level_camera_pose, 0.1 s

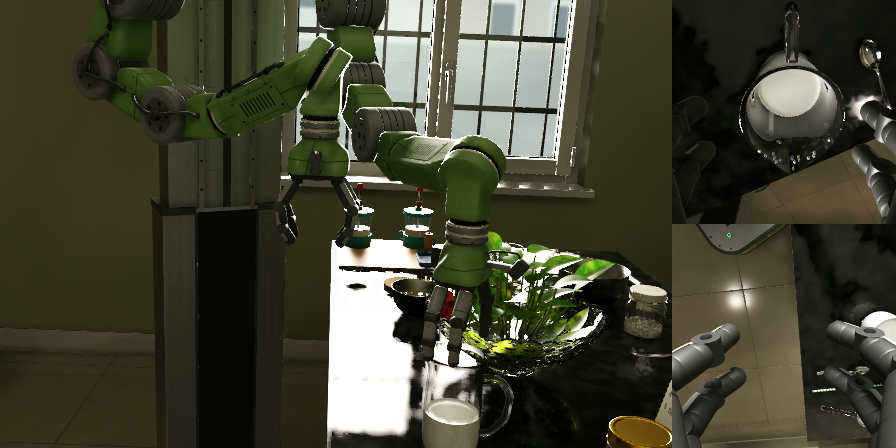R -18 293 1095, 0 100 0, 100 0 -8, 60, tips 18 -38 147, 18 38 147, -18 38 147, -18 -38 147. L 195 417 991, 0 100 -1, -51 -1 -86, 107, tips 18 61 147, 18 -62 147, -18 -61 147, -18 62 147. Base. Camera 1354, 1 24 97, 100 -4 0
R495573524500600500600500492060t500500500i500500500m500500500r500500500 L549604498500600499449499414107t500500500i500500500m500500500r500500500 B500500500

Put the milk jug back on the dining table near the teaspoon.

L548595501500600500449500414108t500501500i500501500
